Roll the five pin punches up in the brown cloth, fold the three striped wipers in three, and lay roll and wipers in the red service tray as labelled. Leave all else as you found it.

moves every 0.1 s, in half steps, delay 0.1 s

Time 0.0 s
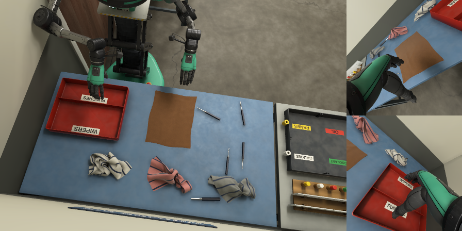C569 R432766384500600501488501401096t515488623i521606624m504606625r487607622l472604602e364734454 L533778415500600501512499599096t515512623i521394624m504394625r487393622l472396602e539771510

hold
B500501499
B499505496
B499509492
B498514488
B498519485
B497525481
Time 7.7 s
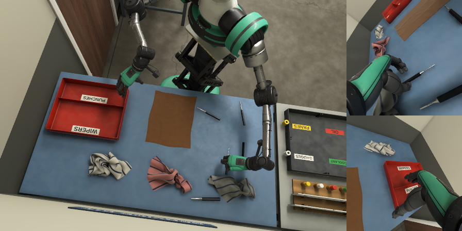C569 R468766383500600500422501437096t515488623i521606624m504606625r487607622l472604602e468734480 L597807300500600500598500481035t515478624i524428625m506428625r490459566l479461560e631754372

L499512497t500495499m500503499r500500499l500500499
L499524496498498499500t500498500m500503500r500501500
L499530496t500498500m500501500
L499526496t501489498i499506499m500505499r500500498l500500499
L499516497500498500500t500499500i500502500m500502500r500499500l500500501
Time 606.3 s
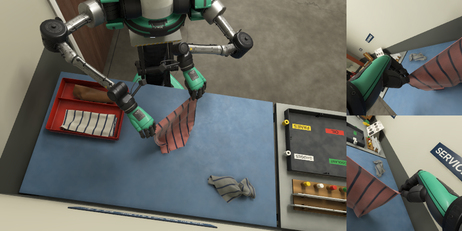C569 R494740321524594476567466434000t513547623i522550626m504550626r487547622l473549609e399692399 L539739361516596478447527580000t515462626i520448626m504449627r488453622l473451609e594724423

hold
hold
hold
hold
hold
hold
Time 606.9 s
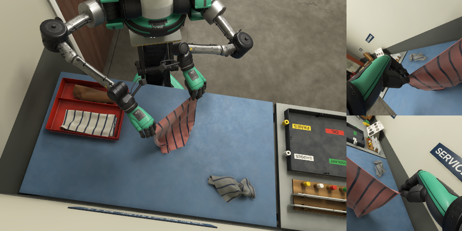C569 R494739321524594476567466434000t513547623i522550626m504550626r487547622l473549609e399692399 L539739361516596478447527580000t515462626i520448626m504449627r488453622l473451609e594724423

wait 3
R502494501498500499500 L499492502498500499500e502490501
R502484501 L501484503e504476499
R503470503499500497500 L501470504496498499500e507458498
R503462503499500497500 L500462506497498497500e504446495
R503452503 L500452506495498496500e503438497
R503450503499500497500 L500452506497498497500e506436502
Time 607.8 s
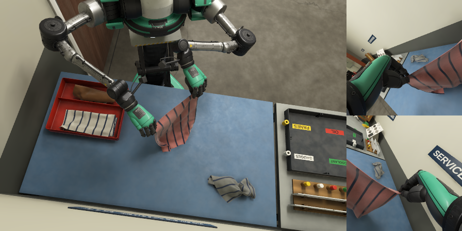C569 R495734321525593475567464435000t513547623i522550626m504550626r487547622l473549609e399691400 L539734362517595476446530579000t515462626i520448626m504449627r488453622l473451609e595716422

R506448502497500497500 L500448506494498498500e499440502
R505450504497500497500 L500448506494498498500e498438506
R505452504 L500452506495498496500e498444506
R506444502497498497500e504488501 L500446506495498496500e497444508
R505458504e504494501 L499456508497498497500e495456507
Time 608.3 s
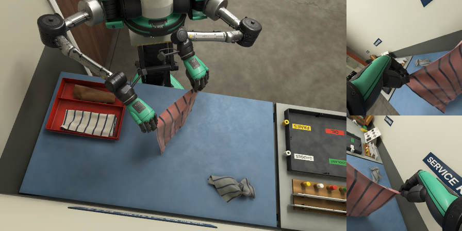C569 R496720321528592473566461435000t513547623i522550626m504550626r487547622l473549609e399687401 L539721363520594471446535576000t515462626i520448626m504449627r488453622l473451609e595700423

R506446502497500497500e502484505 L501446504494496498500e495452509
R505450504497500497500 L501452504495496496500e496452511
R505450504497500497500 L500452506495498496500e494458511
R505452504 L499452508495498496500e495458513
R506454502499500497500 L500454506e493462513
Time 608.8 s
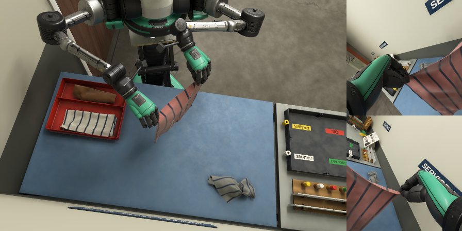C569 R497709322530591471565459437000t513547623i522550626m504550626r487547622l473549609e400684401 L539709364524592468445540573000t515462626i520448626m504449627r488453622l473451609e593688426

R504466501498500499500 L501464504496498499500e496470511
R502478501498500499500 L501478503e497478509
R500488500 L499490502
L500496500
hold
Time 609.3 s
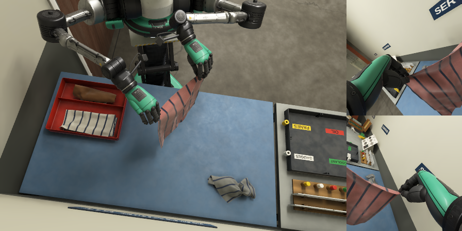C569 R498701322530590470565457437000t513547623i522550626m504550625r487547622l473549609e401682402 L540701365526591466444542572000t515462626i520448626m504449627r488453622l473451609e592681428

hold
hold
hold
hold
hold
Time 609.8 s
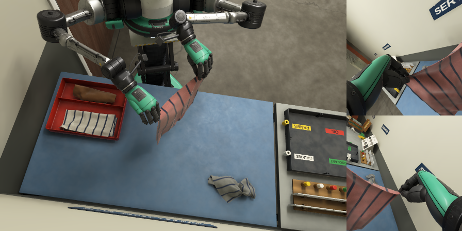C569 R498701322530590470565457437000t513547623i522550626m504550626r487547622l473549609e401682402 L540701365526591466444542572000t515462626i520448626m504449627r488453622l473451609e592681428

hold
hold
hold
hold
hold
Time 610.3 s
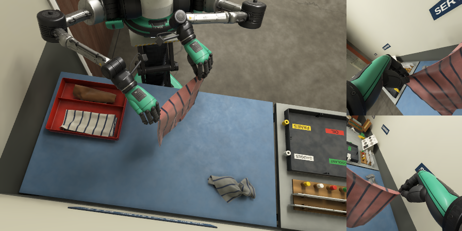C569 R498701322530590470565457437000t513547623i522550626m504550625r487547622l473549609e401682402 L540701365526591466444542572000t515462626i520448626m504449627r488453622l473451609e592681428

hold
hold
hold
hold
hold
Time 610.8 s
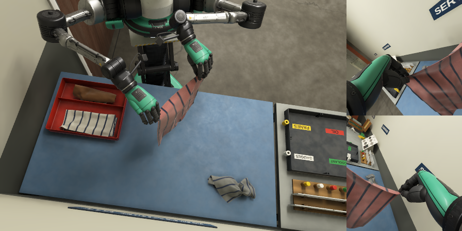C569 R498701322530590470565457437000t513547623i522550626m504550626r487547622l473549609e401682402 L540701365526591466444542572000t515462626i520448626m504449627r488453622l473451609e592681428

hold
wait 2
B500500499
B500500494
B500500485
B500500473
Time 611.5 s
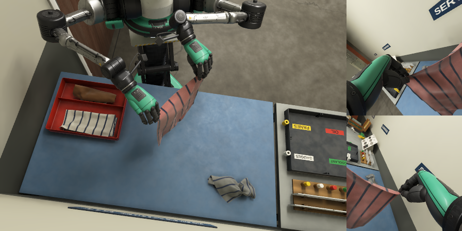C569 R497701322530591470565457437000t513547623i522550626m504550625r487547622l473549609e401682402 L539701364525591466445542572000t515462626i520448626m504449627r488453622l473451609e592681428

B500500462
B500500452
B500500444
B500500436
B500500429
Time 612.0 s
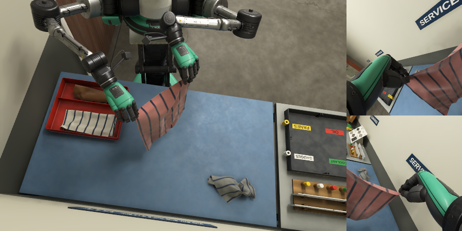C569 R472701323525591465553457427000t513547623i522550626m504550625r487547622l473549609e389682421 L520701358520591462458542580000t515462626i520448626m504449627r488453622l473451609e582681410

B500500424
B500500420
B500500417
B500500416
B500500417
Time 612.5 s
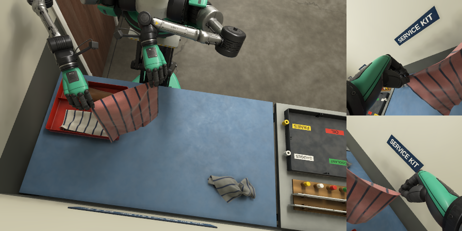C569 R435701333515590460533457416000t514547623i522551626m504550625r487547622l473549609e379682446 L490701355510591459479542588000t515462626i520448626m504449627r488453622l473451609e565681391

B500500419
B500500423
B500500428
B500500434
B500500441
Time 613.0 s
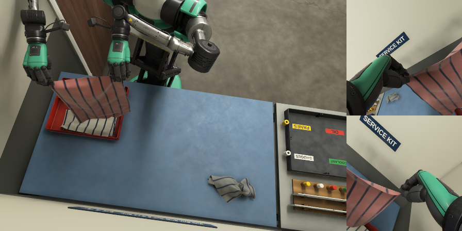C569 R397701355504590458508457410000t514547623i523551626m504550625r487547622l473549609e376682479 L457701361498591458505542590000t516462626i520448626m504449627r488453622l473451609e538681374

B500500450
B500500460
B500500471
B500500482
B500500492
